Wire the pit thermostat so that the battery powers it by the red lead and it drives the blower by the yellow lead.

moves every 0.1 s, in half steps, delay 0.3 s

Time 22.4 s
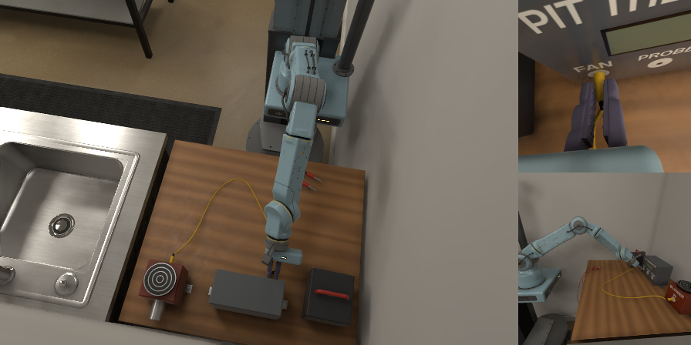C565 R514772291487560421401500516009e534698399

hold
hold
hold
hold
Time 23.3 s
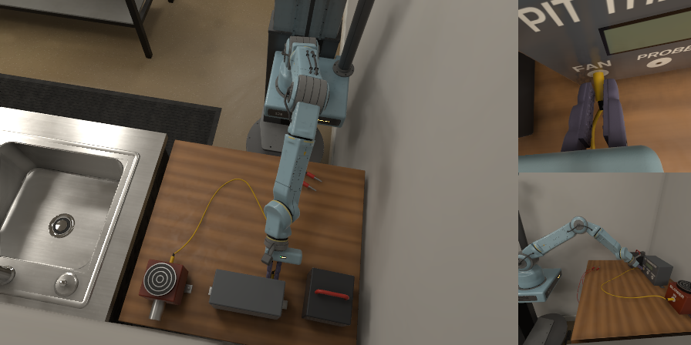C565 R514772291487559420401500516016e536698399

hold
hold
R500496503
R500488506500498500503
R501476516500494500500
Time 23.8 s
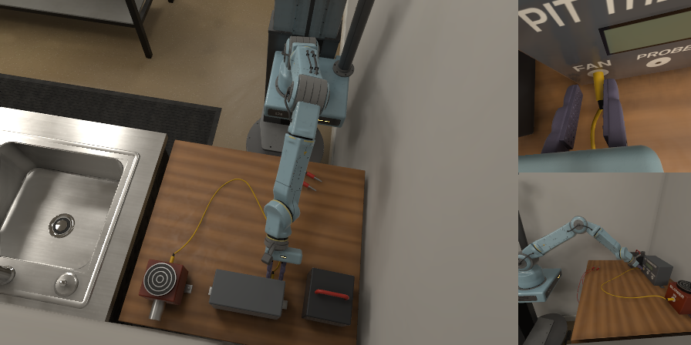C565 R514771292487559420401500517024e536698400

R504468530501488499503
R512466547503480500500
R517468561503472500500
R526478573504466499500
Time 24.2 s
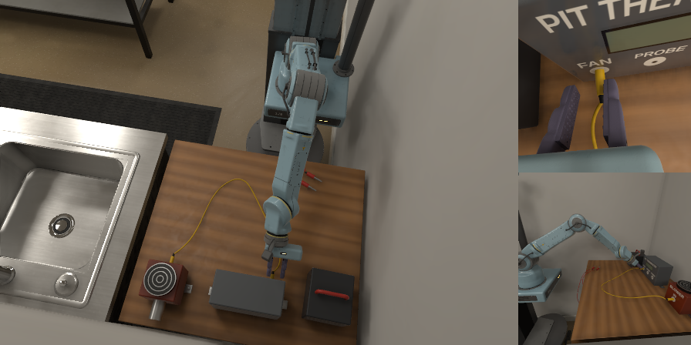C565 R514768294489559420401500513029e535695402

R527490580504464499500
R531502584504464499500
R532510585504462501500e434478553
R530514585504462501500
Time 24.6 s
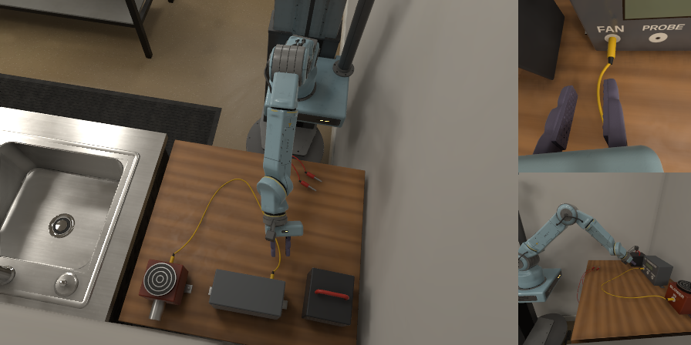C565 R518762308507561421400500492030e522684412

R527514588506462500500
R529514591506462500500
R528516590506464500500
R529514591504462501500
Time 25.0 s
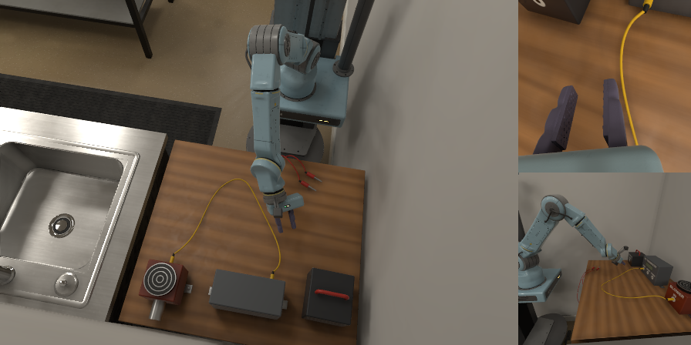C565 R523763324525563426405499468030e509678424

R528514590504462501500
R527514591504462501500
R527514588504464501500
R524512580504468501500
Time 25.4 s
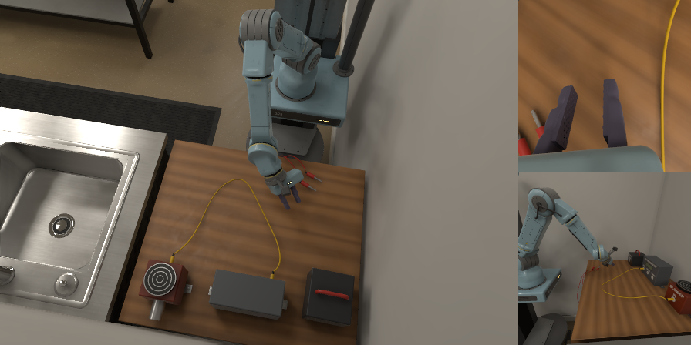C565 R529766344543565437418499443030e504673432

R521510568503472500500
R513508548501478501500
R508506531501486501500
R505502514
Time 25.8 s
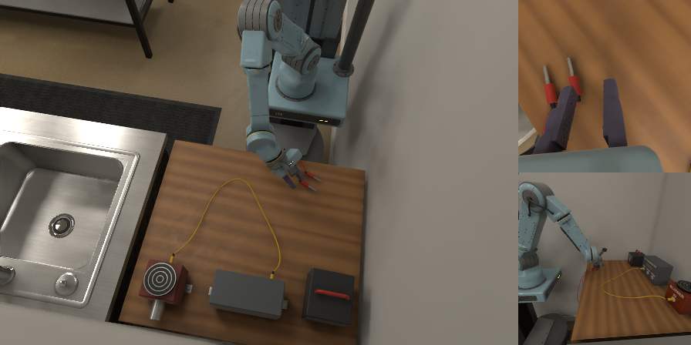C565 R535769365557568454438500422030e503670438

hold
R500500500
hold
R500502500
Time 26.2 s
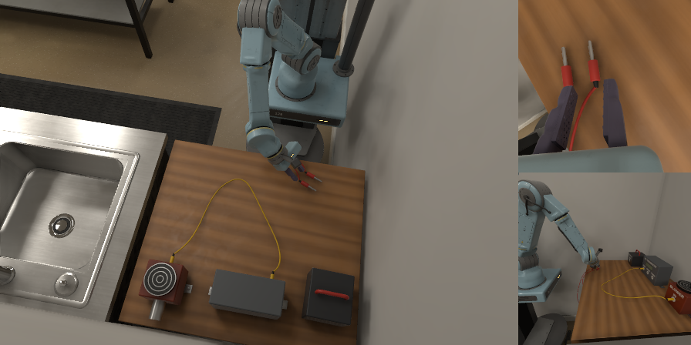C565 R537769371561568459444500417030e503669440

R506508497
R511516497500498500497
R521528496e482520481
R526536495
R521536493
R514530495
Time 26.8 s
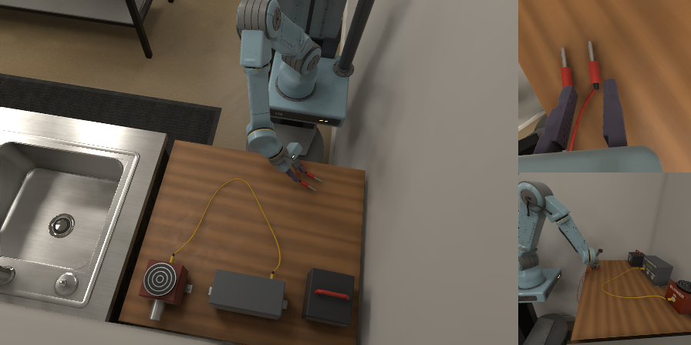C565 R538771370561568460445500417027e502670439

R509520497
R506510497
R501504499
hold
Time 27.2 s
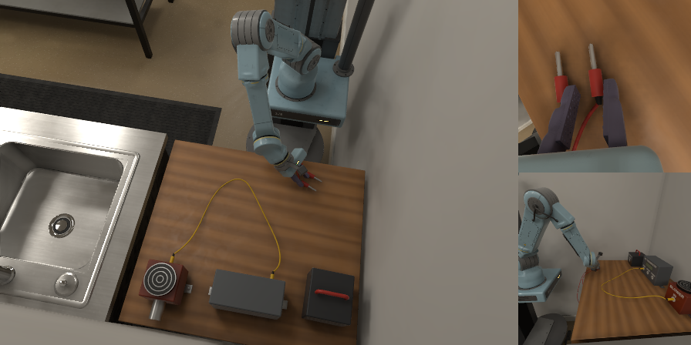C565 R542779369561568460445500416027e498676433

R500500500500500500473
R500500500
hold
hold
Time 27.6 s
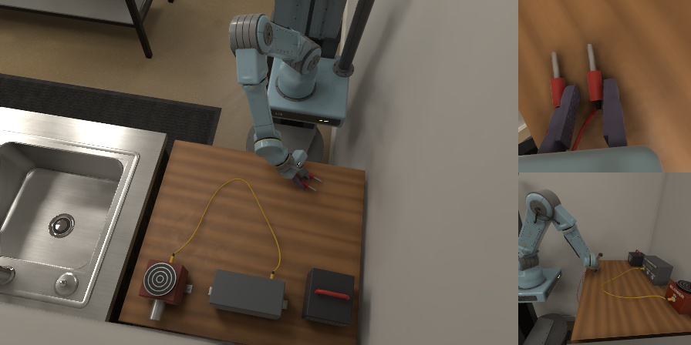C565 R543780369561568460445500416027e497677432

hold
hold
hold
hold
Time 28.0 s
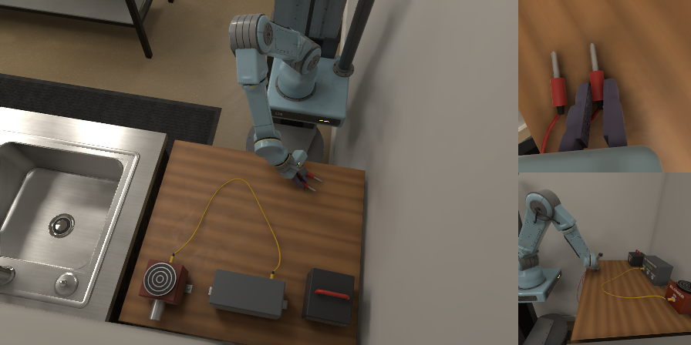C565 R543780369561568460445500416013e497677432

R500492500500504500500
R499484499500510500500
R496472496500516500500
R490460490500524500500
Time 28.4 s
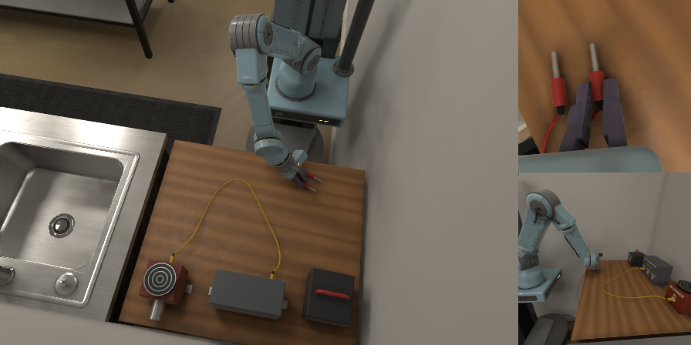C565 R543780369561568460445500417012e497677432

R478456477500530500500
R464462463500532500500
R447472445500532500500
R435480432500534500500
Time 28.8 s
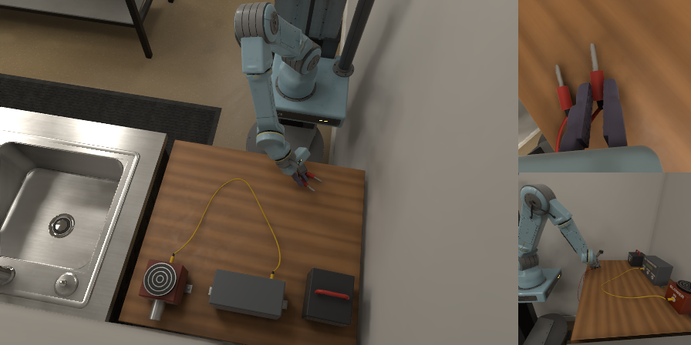C565 R541773367554568451433500426012e501672437

R429484427499534499500e490512487
R425484425499534501500
R422486425499534501500
R425486425500534500500
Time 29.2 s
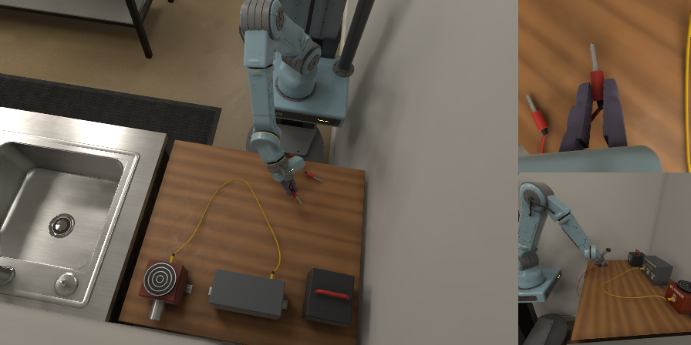C565 R529767354541568439417500445012e504670438

R424486426500534500500
R425486428499532501500
R425486425499532501500
R425488425500534500500
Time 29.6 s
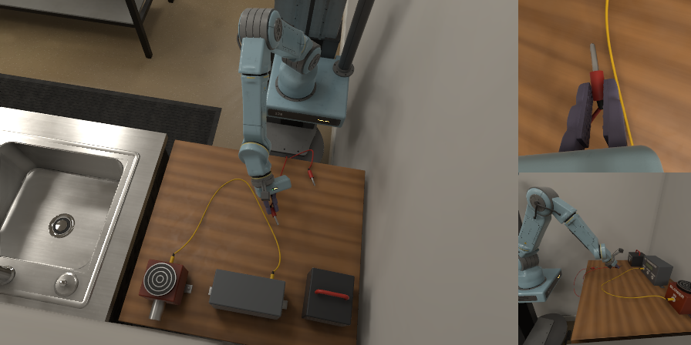C565 R515765339526568432406501465012e503673433

R435490427500534500500
R446494430499532501500
R460496436499530501500
R476500446500526503500
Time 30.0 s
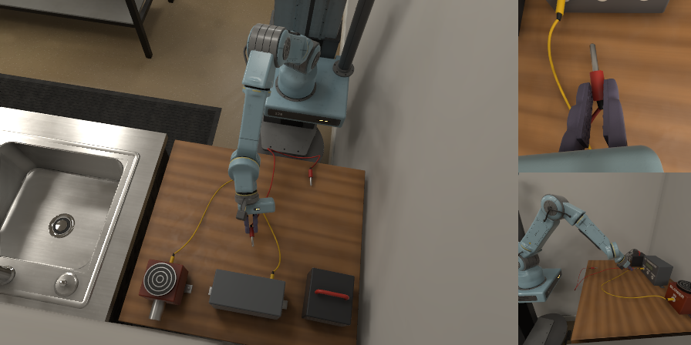C565 R497762321506568427400501493012e509678424

R488502462501518501500
R493502476500510500500
R496500490
hold
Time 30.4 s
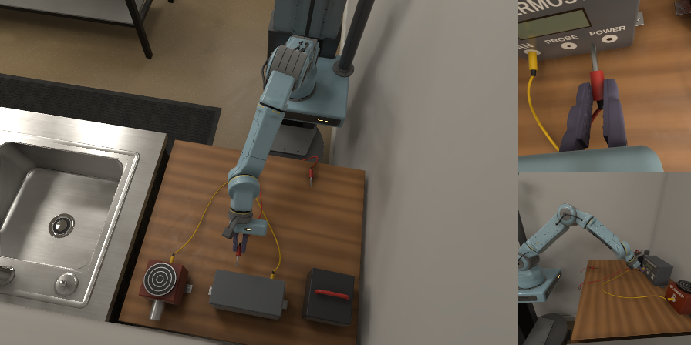C565 R490761308490568427401500513012e521685411

hold
hold
R496518499
R490534498501502501500
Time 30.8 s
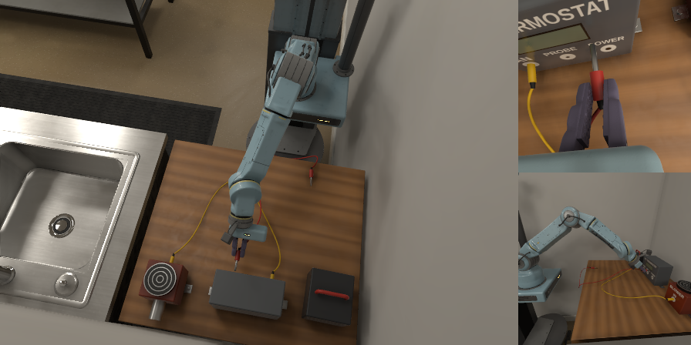C565 R489761306488568427401500516012e525688408

R487544498
R490542498
R489534500
R493522498
